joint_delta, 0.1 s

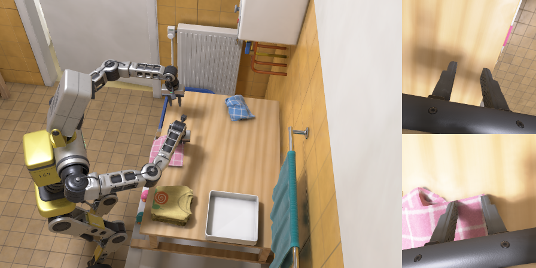R joints 75 1 -79 54 -102 71 -19, 557 75 837, 12 32 -94, 93 -35 0, 36. L joints 94 34 -91 63 -88 87 -87, 589 244 937, 10 -5 -99, -90 43 -11, 36. Torso joints 360. Base. Camera 180 -1132 2484, 24 58 -78, 94 -33 4

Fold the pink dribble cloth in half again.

R497499498497499497498500 L500499500498500500499500 B500500500
